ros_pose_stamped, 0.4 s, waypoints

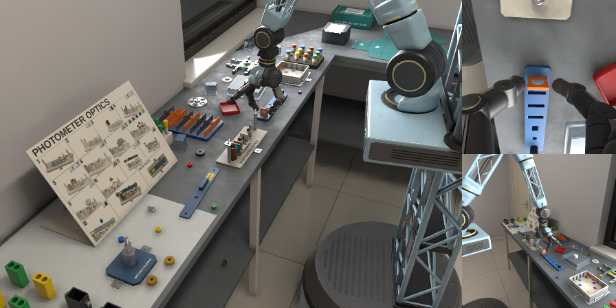R 526 -169 49, 4 -1 -100, 98 -18 4, 37, tips 0 -31 176, 30 124 157, 0 29 178, -30 125 156. Base. Camera 255 1297 888, 22 -79 -58, -97 -25 -1
pose: {position: {x: 0.5265, y: -0.1690, z: 0.0493}, orientation: {x: 0.769, y: 0.638, z: 0.011, w: 0.015}}
gripper: {position: 0.0373}
thumb: {thumb_x: 0.0000, thumb_y: -0.0314, thumb_z: 0.1759}
index: {index_x: 0.0303, index_y: 0.1245, index_z: 0.1572}
middle: {middle_x: 0.0000, middle_y: 0.0292, middle_z: 0.1780}
ring: {ring_x: -0.0303, ring_y: 0.1249, ring_z: 0.1565}
base: {forward: 0.0000, left: 0.0000, turn_left: 0.000}

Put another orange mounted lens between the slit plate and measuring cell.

pose: {position: {x: 0.5263, y: -0.1690, z: 0.0495}, orientation: {x: 0.767, y: 0.641, z: 0.012, w: 0.019}}
gripper: {position: 0.0268}
thumb: {thumb_x: 0.0000, thumb_y: -0.0264, thumb_z: 0.1759}
index: {index_x: 0.0303, index_y: 0.1237, index_z: 0.1577}
middle: {middle_x: 0.0000, middle_y: 0.0242, middle_z: 0.1780}
ring: {ring_x: -0.0303, ring_y: 0.1253, ring_z: 0.1565}
base: {forward: 0.0010, left: 0.0000, turn_left: -0.001}
